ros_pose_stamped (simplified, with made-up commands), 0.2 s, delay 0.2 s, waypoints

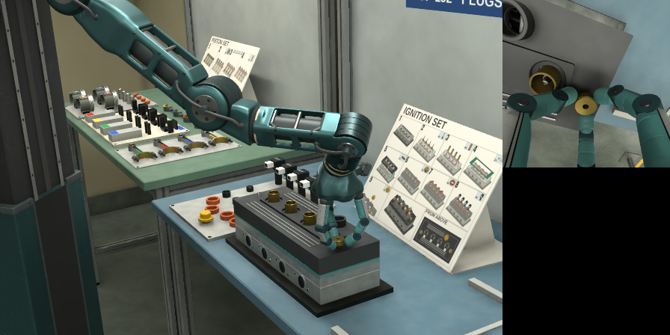R 555 80 123, 0 0 -100, 62 -78 0, 24, tips 0 -21 152, 16 9 151, -18 11 152. Base. Camera 909 -1139 715, -38 87 -33, 92 38 -6
pose: {position: {x: 0.5554, y: 0.0800, z: 0.1229}, orientation: {x: 0.944, y: 0.330, z: 0.001, w: 0.002}}
gripper: {position: 0.0240}
thumb: {thumb_x: 0.0000, thumb_y: -0.0206, thumb_z: 0.1516}
index: {index_x: 0.0164, index_y: 0.0095, index_z: 0.1508}
middle: {middle_x: -0.0185, middle_y: 0.0107, middle_z: 0.1519}
base: {forward: 0.0000, left: 0.0000, turn_left: 0.000}

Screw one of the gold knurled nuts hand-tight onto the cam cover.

pose: {position: {x: 0.5555, y: 0.0802, z: 0.1237}, orientation: {x: 0.879, y: 0.477, z: 0.001, w: 0.002}}
gripper: {position: 0.0249}
thumb: {thumb_x: 0.0000, thumb_y: -0.0207, thumb_z: 0.1526}
index: {index_x: 0.0178, index_y: 0.0104, index_z: 0.1518}
middle: {middle_x: -0.0178, middle_y: 0.0102, middle_z: 0.1515}
base: {forward: -0.0002, left: 0.0000, turn_left: -0.001}
